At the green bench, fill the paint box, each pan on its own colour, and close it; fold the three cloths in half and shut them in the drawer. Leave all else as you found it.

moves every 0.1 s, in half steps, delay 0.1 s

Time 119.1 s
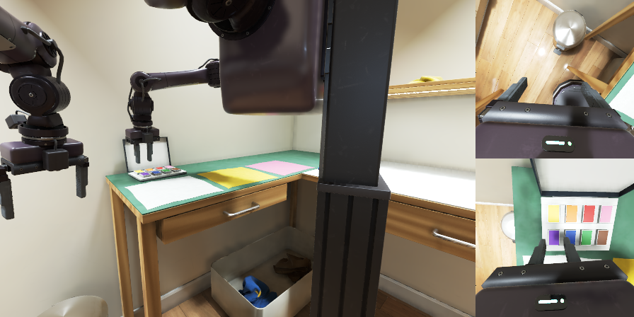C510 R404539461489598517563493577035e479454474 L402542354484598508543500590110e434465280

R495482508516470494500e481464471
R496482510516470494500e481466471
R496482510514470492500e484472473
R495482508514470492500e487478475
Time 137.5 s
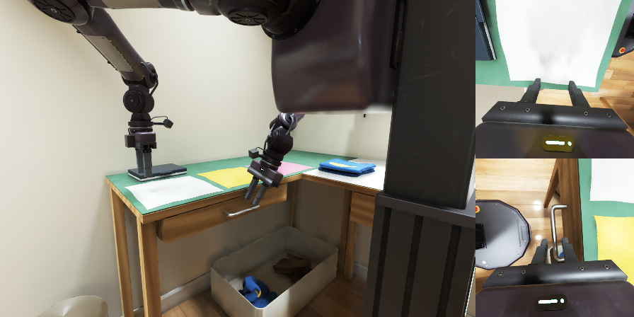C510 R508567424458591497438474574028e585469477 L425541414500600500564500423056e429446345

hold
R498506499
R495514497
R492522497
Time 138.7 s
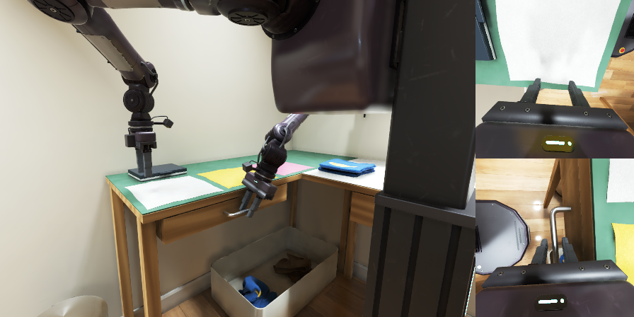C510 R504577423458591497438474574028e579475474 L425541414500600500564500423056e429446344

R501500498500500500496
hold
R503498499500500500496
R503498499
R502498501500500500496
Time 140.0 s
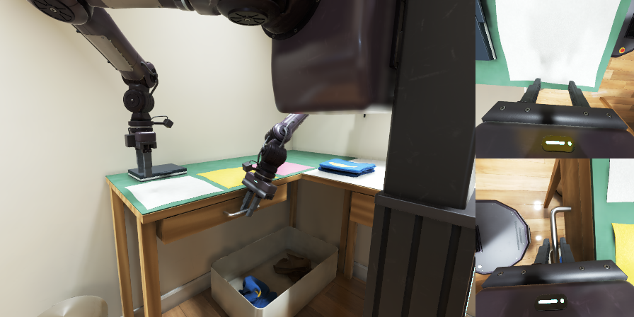C510 R504577423459591497438474574017e579475474 L425541414500600500564500423056e429446344

R503498499
R504500498500500500496
Re494496501
hold
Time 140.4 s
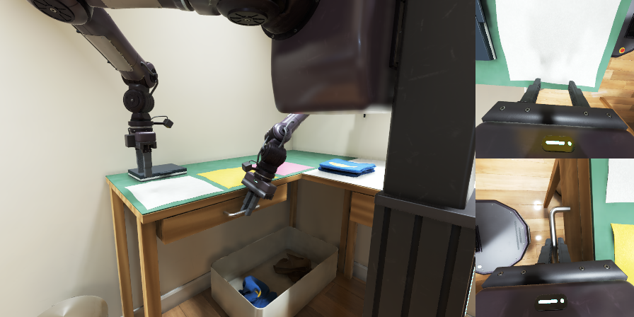C510 R503577423459591497438474574012e579475474 L425541414500600500564500423056e429446344

hold
R504500498500500500497
R504500498500500500505
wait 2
R506500494
R509500489
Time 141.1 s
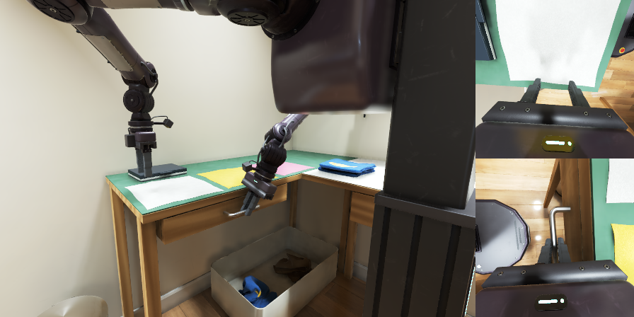C510 R503577423458591497438474574012e578475474 L425541414500600500564500423056e429446344

R515500483
R517500480
R522500476
R525500471
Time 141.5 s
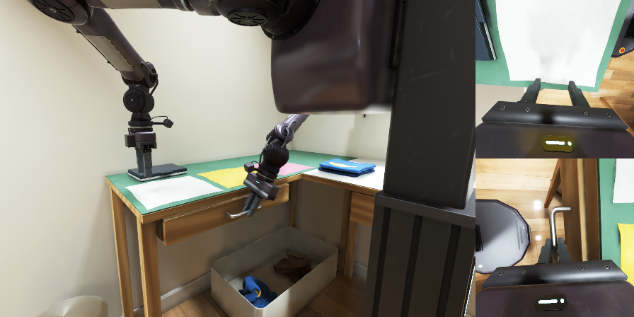C510 R505577421458591497438474574012e579475474 L425541414500600500564500423056e429446344

R530500467
R532500463e501508498
R534500460e501508498
R535500458e503514495
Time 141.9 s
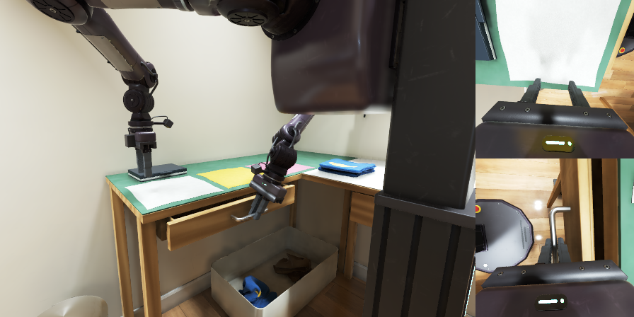C510 R511577415458591497438474574012e580477474 L425541414500600500564500423056e429446344

R535500458e503514495
R535500458
R535500458e514522492
R536500457e525528490
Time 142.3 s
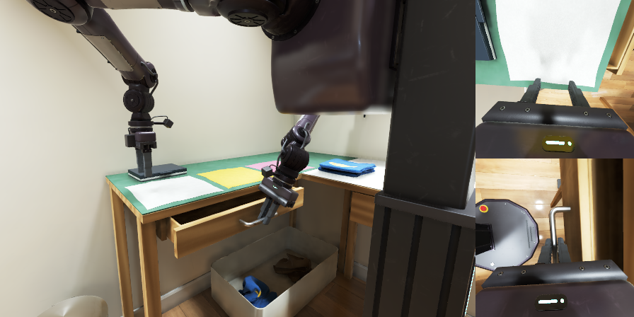C510 R517577407458591497438474574012e580480473 L425541414500600500564500423056e429446344

R536500457e520524491
R536500457e516524489
R535500458e519526488
R534500457e520528487
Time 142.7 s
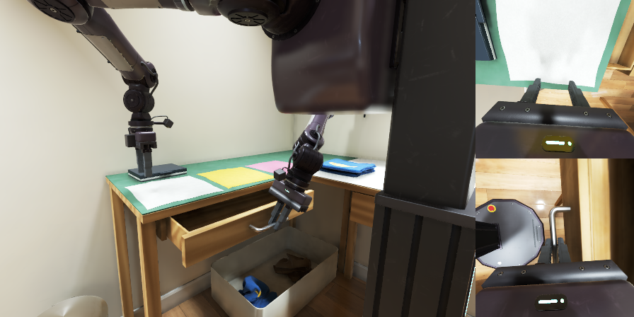C510 R525577399458591497438474574012e584485471 L425541414500600500564500423056e429446344

R535500456e514526485
R535500456e507524485
R535500456e500524486
R535500456e492526483
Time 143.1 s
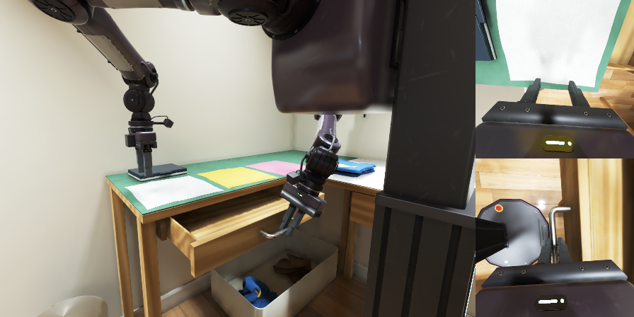C510 R531577390459591497438474574012e586491467 L425541414500600500564500423056e429446344

R535500456e484526481
R535500456e479528477
R534500457e490536470
R531500458e519548462
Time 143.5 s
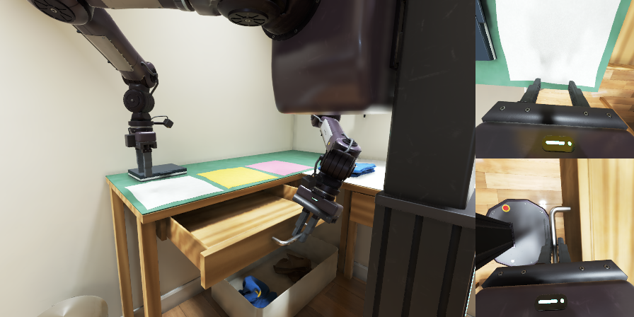C510 R538577382459591497438474574012e581496463 L425541414500600500564500423056e429446344

R528500463e537550459
R526500466e537544459
R521500470e530532467
R517500476e524524473
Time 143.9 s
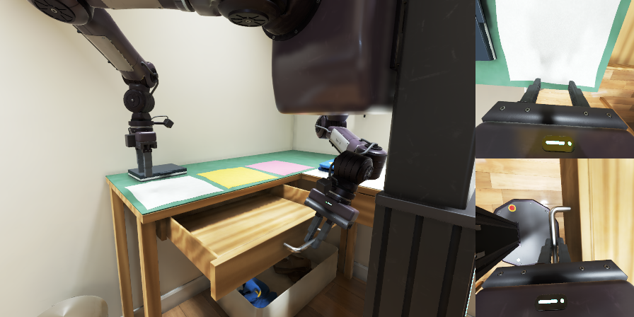C510 R544577376459591497437474573012e585506455 L425541414500600500564500423056e429446344

R513500480e522518480
R509500485e518512486
R506500490e513506494
hold
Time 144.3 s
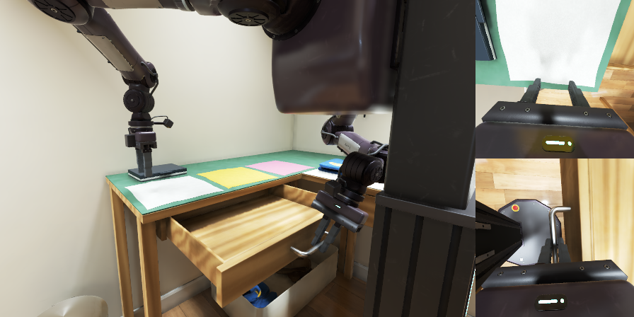C510 R547577372459591497437474573012e589510450 L425541414500600500564500423056e429446345

hold
R501500494499502502516
hold
hold
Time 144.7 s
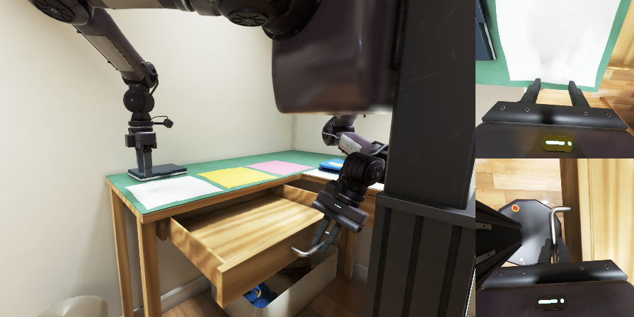C510 R547577372458591497438474574012e589511450 L425541414500600500564500423056e429446345

hold
hold
hold
hold
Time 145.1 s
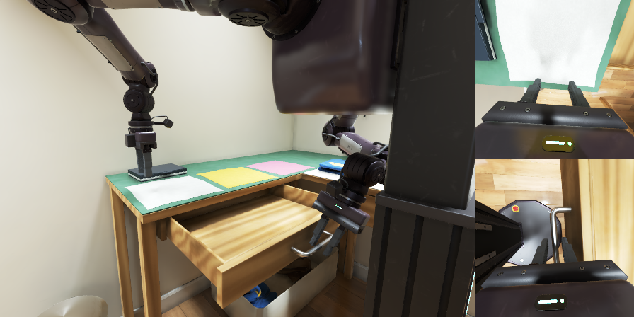C510 R547577372458591497438474574028e589511449 L425541414500600500564500423056e429446345

hold
R508490503497498501500
R511478505493498503500e530480523 L503500499
R516468508490500505500e552472530
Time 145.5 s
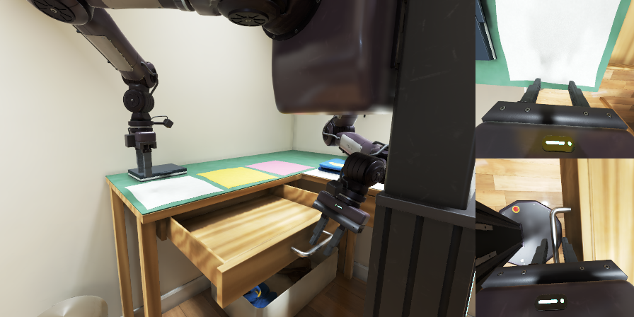C510 R547576372458591496438474574028e590510450 L425541414500600500564500423056e429446345

R519458512486498508500e571458534 L503502499
R523446516485498509500e591440542
R521440523483498508500e606418542 L501502498
R501452536485498505500e596400543 L501502498
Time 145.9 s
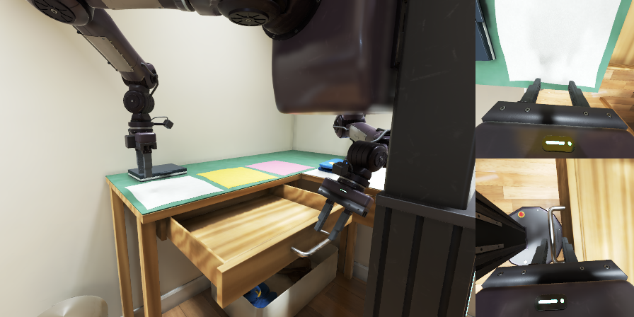C510 R551567375454588487438479576028e605502457 L425541414500600500564500423056e429446345

R478470550490500501500e576400537 L501504498
R462484561492500497500e549410528 L500504500
R457490565494500494500e519428526 L500504500
R455494569497500493500e503450521 L500504500
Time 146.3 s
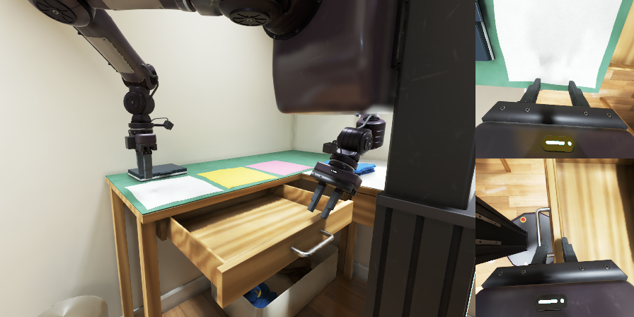C510 R547560385453585479438484577028e622481465 L425542414500600500564500423056e429447345

R456494571497500493500e487462520
R454492570498500492500e464470527 L503502499
R450488566500498488500e443482531 L503504499
R440482555504500486500e415490534 L501504498
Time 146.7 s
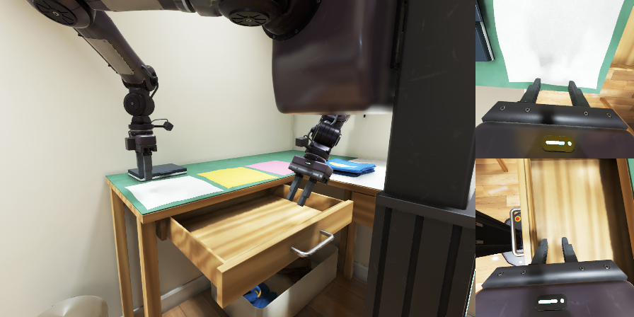C510 R537558401457587477438489577028e619472470 L425543414500600500564500423056e429447345

R435474544507500485500e392488534 L499504497
R432470538508500484500e385484530 L499504497
R432470538508500484500e387476519 L501502498
R432468538508500484500 L503502499
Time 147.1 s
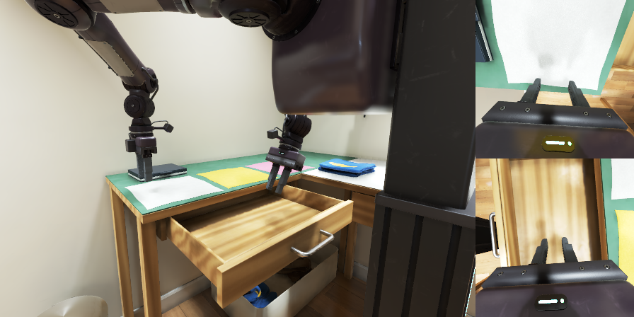C510 R523553412466592480437493577028e599469476 L425545414500600500564500423056e429448345

R434468539509502485500 L503502499
R432474538508502486500 L501502498
R429482538507500485500e414466491 L501502498
R429494538507500488500e416470483 L503504499
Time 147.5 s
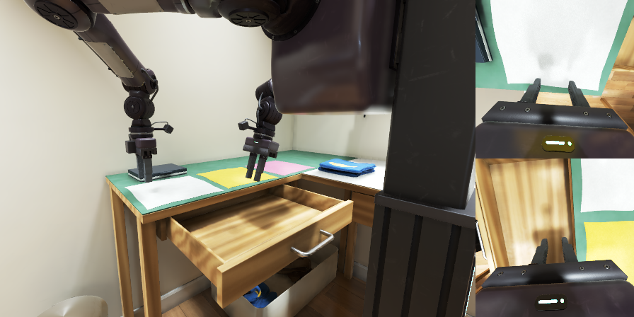C510 R507546421477596486437496577028e578463477 L425546414500600500564500423056e429448346

R425502538508500491500e422484478
R426506536506500490500e424488474 L503502499
R426504536506500490500 L503504499
R425504538508500491500 L501502498
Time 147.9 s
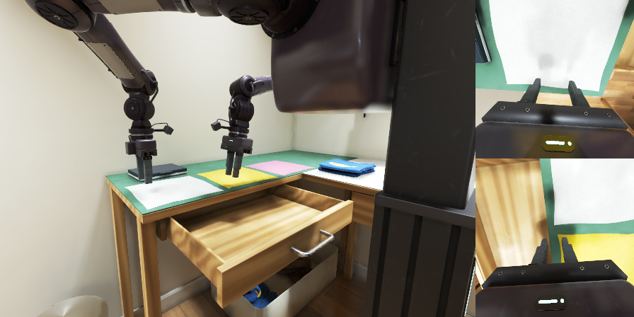C510 R490546430486599491436498577028e560458473 L425547414500600500564500423056e429448346

R426504539508500491500 L502502501
R431506535506500490500e424480448 L503502499
R435504533505500491500e427476443 L503502499
R443502531506500494500e438490445 L503502499
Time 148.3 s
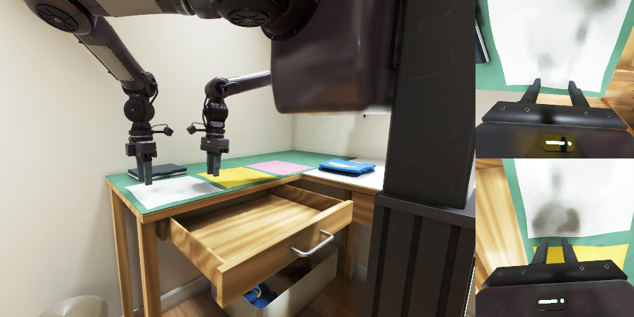C510 R473548438495600496436500577028e543455463 L425548414500600500564500423056e429449346

R455502524506500494500e448500444
R468502518505500496500 L503500499
R478500512
R491500506
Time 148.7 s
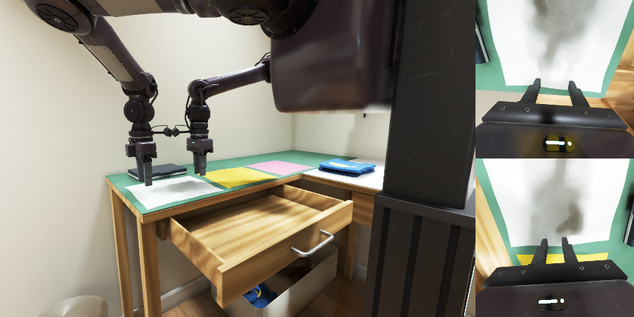C510 R462548444500600499436500577028e532454452 L425548414500600500564500423056e429449347

hold
hold
R503498499
hold
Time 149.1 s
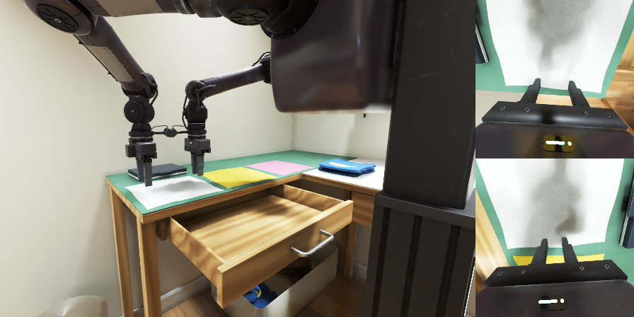C510 R461549445500600500436500577028e531454451 L425548414500600500564500423056e429449347

R503498499501500498528
R504504500 L502506501
R506512499 L502514501
R507518497 L503518499
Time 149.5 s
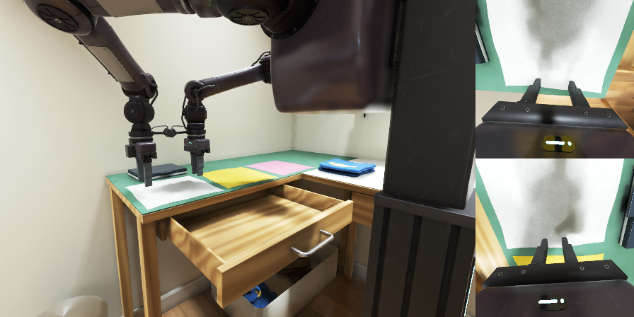C510 R460549445501600500436500577028e530454450 L425549414500600500564500423056e429449347

R504518498 L503518499
R503518499 L503518499
R504516500 L503516499
R504514500 L503514499
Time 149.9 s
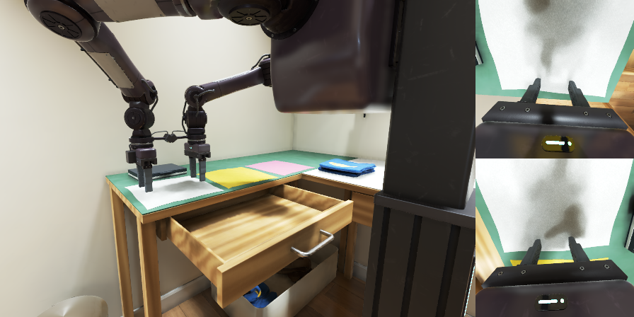C510 R460553445501600500436500577056e529457449 L424553415500600500564500423056e429452348

R504510500 L503510499
R503506499 L503506499
R503504499 L503504499
R504502498
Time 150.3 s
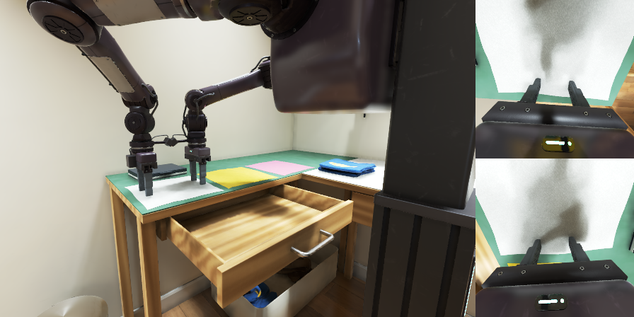C510 R460556445501600500436500577056e529459448 L425556415500600500564500423056e430453348

R506502499 L503500499
hold
hold
hold
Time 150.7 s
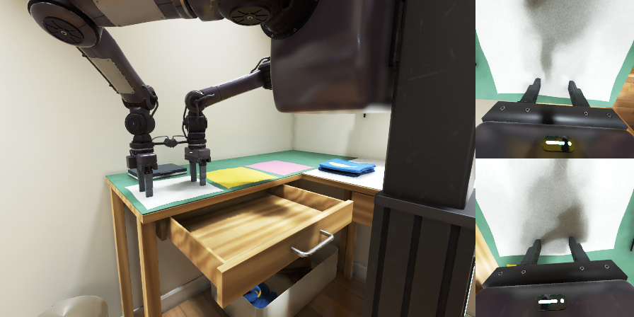C510 R461557445501600500436500577056e529459448 L425557415500600500564500423056e430453349

hold
hold
hold
R506498499
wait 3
L503500499
R503500499
L503502499
R504502500
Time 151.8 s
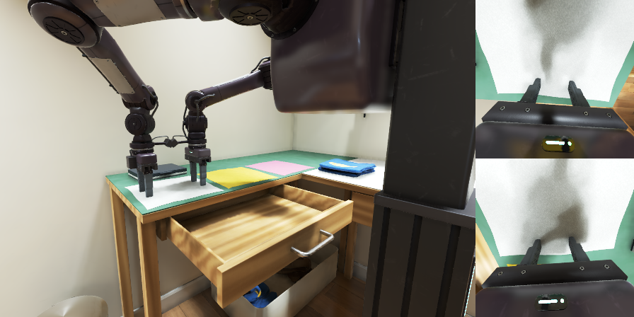C510 R461557445501600500436500577056e529459448 L425557415500600500564500423056e430453349

hold
hold
R503502499500500500497 L503502499500500500497
hold
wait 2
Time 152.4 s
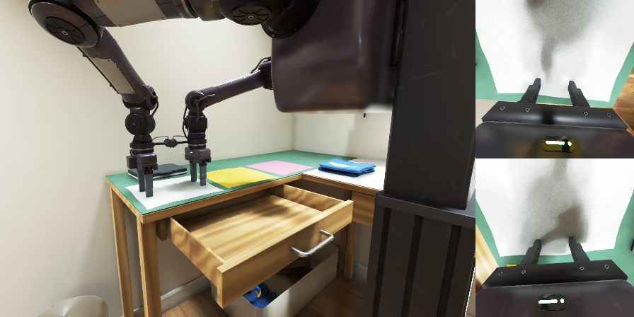C510 R461557445500600500436500577056e529459448 L425557415500600500564500423056e430453349

hold
R506502499499500502497 L503502499500500500497
hold
R504502500500500500497 L503502499500500500497
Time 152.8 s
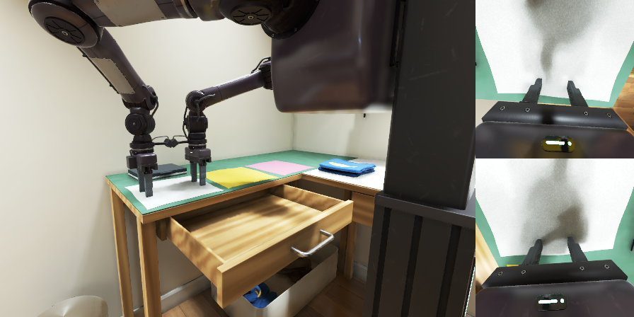C510 R461557445500600500436500577051e529459449 L425557415500600500564500423051e430453349

hold
R503502499500500500497 L504502498500500500497
hold
R504502500500498500497 L503502499500500500497
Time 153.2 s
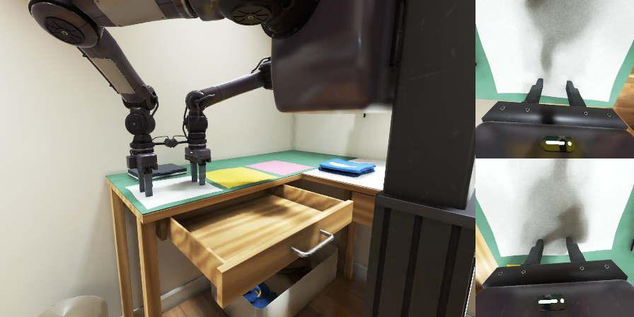C510 R461557445500600500436500577046e529459448 L425557415500600500564500423046e430453349

hold
R506502499500500500497 L503502499500500500497
hold
R503502499500500500497 L503502499500500500497
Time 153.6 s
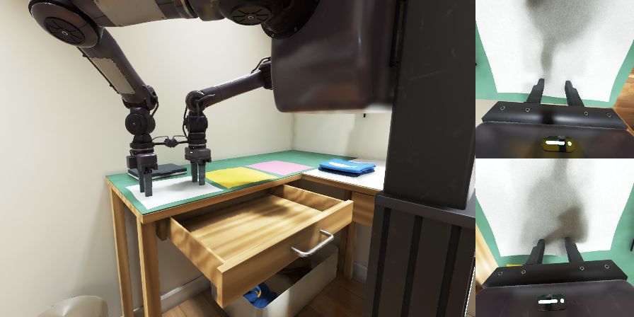C510 R461557445500600500436500577041e529459448 L425557415500600500564500423042e430453349

hold
R504502500500500500497 L501502498500500500497
hold
R504502500500500500497 L503502499500500500497
